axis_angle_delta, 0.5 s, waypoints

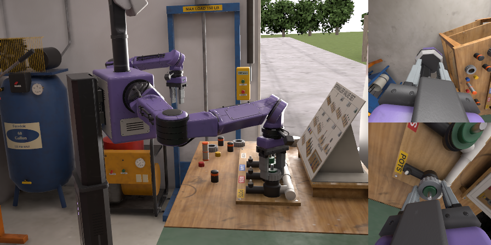R 395 -525 80, 0 0 -100, 99 16 0, 56. L 390 309 187, 0 0 -100, 50 -87 0, 41. Base. Camera -308 -1578 553, 35 91 -23, 93 -37 -4

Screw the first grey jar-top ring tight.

right position: 0.0 0.1 0.1; rotation: 0.00 0.00 -1.00 65.9; gripper: 4.7
left position: 0.0 0.2 -0.1; rotation: 0.39 -0.92 -0.04 0.3
base: 0.0 0.0 0.1
